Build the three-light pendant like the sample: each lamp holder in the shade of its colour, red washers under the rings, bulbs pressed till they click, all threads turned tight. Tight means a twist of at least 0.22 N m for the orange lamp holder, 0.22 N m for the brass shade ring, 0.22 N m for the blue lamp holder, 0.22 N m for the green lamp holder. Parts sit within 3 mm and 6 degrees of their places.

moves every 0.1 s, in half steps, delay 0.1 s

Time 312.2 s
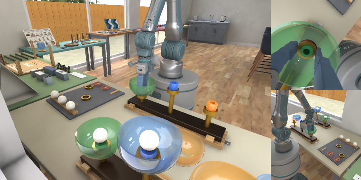C526 R512597449503600506545493589054e545457493

R517498480499610499500
R512498479497612500500
R507498476496612499500
R501498476496612499500
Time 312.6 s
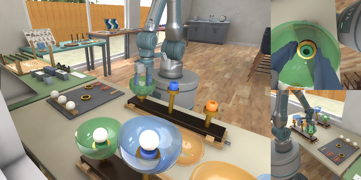C526 R515597445506600503595494529054e545458492

R495498476497612500500
R491498478497612500500
R485498480497612500500
R481498485497612500500
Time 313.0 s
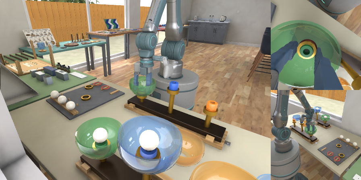C526 R514597439505600497585494447054e544458490

R480498489497612500500
R477498495497610500500
R476498499497612500500
R476498505497612500500
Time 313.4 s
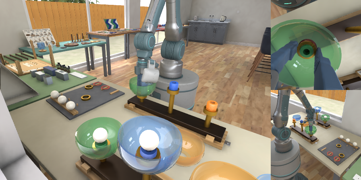C526 R510597436501600495517495402054e543459489

R476498510497612503500
R480498515497608503500
R486498514497582503500
R495498511499552501500
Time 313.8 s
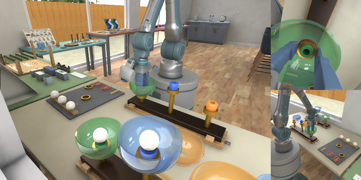C526 R504597438497600496439495421054e542459489

R496498510499538501500
R497498509499538501500
R499498510500538503500
R497498511500542503500
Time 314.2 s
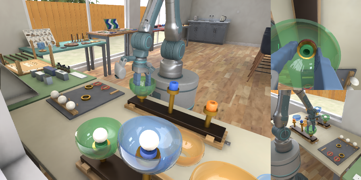C526 R503597439495600497415494447054e542459490

R498498517499568501500
R499498524499594501500
R502498524500588503500
R505498518501566501500
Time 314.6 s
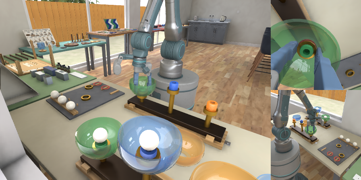C526 R502597443494600499400494495054e542458491

R504498510501538501500
hold
hold
hold
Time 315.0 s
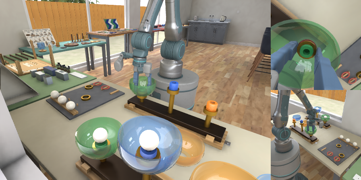C526 R502597445494600501404494527054e542458491

R501498501501498501510
R501498501501500501507
hold
hold
hold
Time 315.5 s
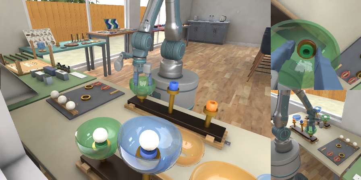C526 R502597445494600502404494527061e542458491

hold
R501496501
R501494501
R499492499500486500500
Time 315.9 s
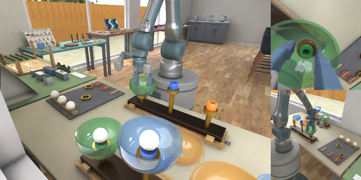C526 R502597445494600502404493527061e542458491

R497492492500460500500
R498492484500432500500
R502496477500408500500
R508498474500392500500
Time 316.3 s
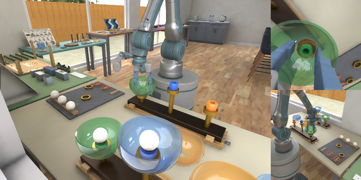C526 R501596443493600500400493499061e542458491

R512498476499388501500
R519498480499388501500
R524498484500388500500
R525498488500388500500
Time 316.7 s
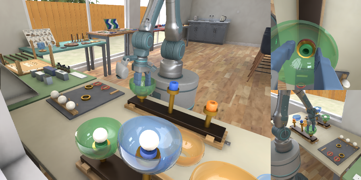C526 R504596437495600495433493426061e543458490

R528498494500388500500
R530496501500388500500
R530496506500388500500
R529498514500388500500
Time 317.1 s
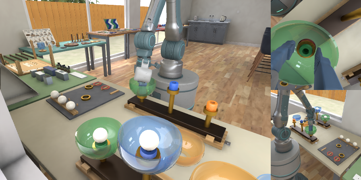C526 R509596435500600494512494401061e544458490

R527498518501388499500
R522498521501388499500
R516498527500388500500
R511498529500388500500
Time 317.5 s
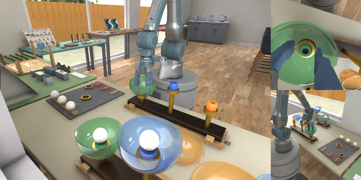C526 R515596439505600496582494443061e545458491

R505498532501388501500
R498498531501388501500
R494498530503388500500
R488500527503388500500
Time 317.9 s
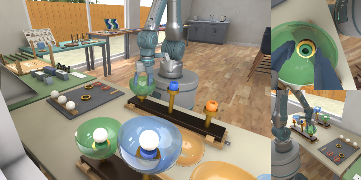C526 R516596445506600501597494524061e546457493

R482502524501390501500
R481504517501400501500
R482504510501420501500
R486502503500448500500
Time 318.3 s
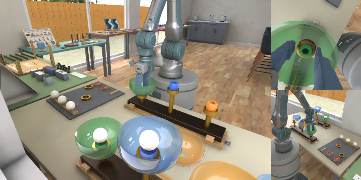C526 R512597449503600505549494587061e545457493

R496498502500478500500
R500498500
R501498501
hold
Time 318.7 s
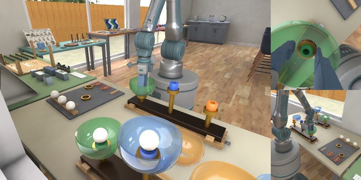C526 R511597450502600506527493596061e544458493

R500498500500500500484
hold
hold
hold
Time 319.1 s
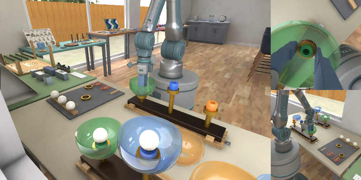C526 R511597450502600506527493596055e544458492

R500498503
hold
R504498501499514501500
R510498498499540501500
R514498494500568500500
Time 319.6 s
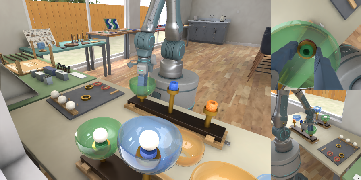C526 R511597450502600506531493595054e544458493

R517498488499592499500
R517498483497606500500
R514498480497612500500
R508498477497612500500
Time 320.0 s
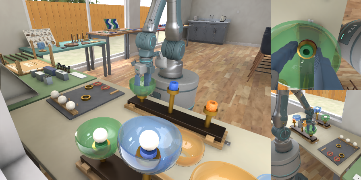C526 R514597447505600505582493558054e544458492

R504498476497612500500
R500498480497596500500
R498498487497566500500
R498498493497544500500
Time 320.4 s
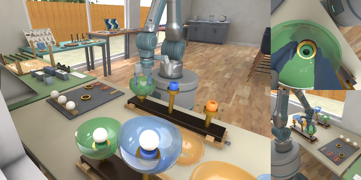C526 R515597442506600500598494481054e544458490

R497498494497538500500
R497498494499538501500
R496498496499536501500
R493498493499552499500
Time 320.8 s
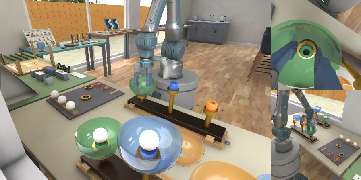C526 R514598439505600497587494451054e544458490

R487498490499584499500
R480498489497606500500
R477498492497612500500
R477498498497612500500
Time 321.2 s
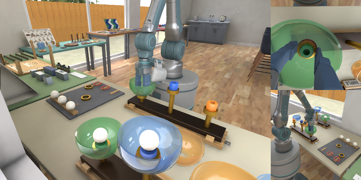C526 R512598437503600495546494412054e543458489

R475498503497612500500
R480498506497596500500
R487498507499566501500
R493498507499544501500
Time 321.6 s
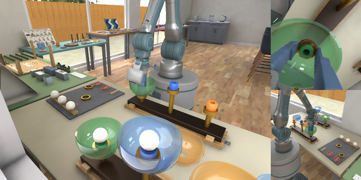C526 R506598436499600494469494405054e542459489

R494498506499538501500
R496498507499538501500
R496498507499538501500
R493498510499554501500
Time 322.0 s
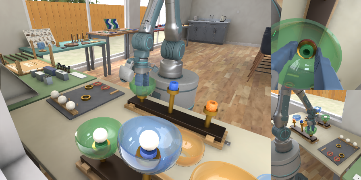C526 R504598437497600495441494419054e542459489

R490498519499584501500
R491498524499604501500
R493498527499612501500
R501498525500602503500
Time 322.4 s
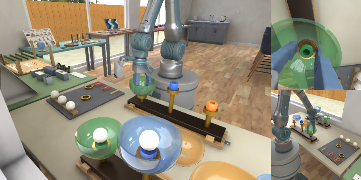C526 R502598441495600498407494465054e541459490

R503498520501580501500
R505498513501552501500
R503498506501524501500
hold
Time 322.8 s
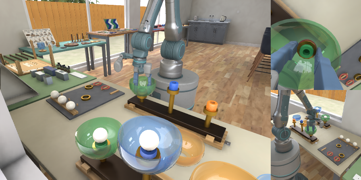C526 R502598445494600501403494524054e542458491

hold
R501498501501498501510
R501498501500498503507
hold
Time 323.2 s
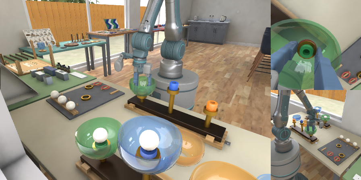C526 R502598445494600502404494527055e542458490

R503498500500500500500
R503498500
R501494501
R499490501501496501500
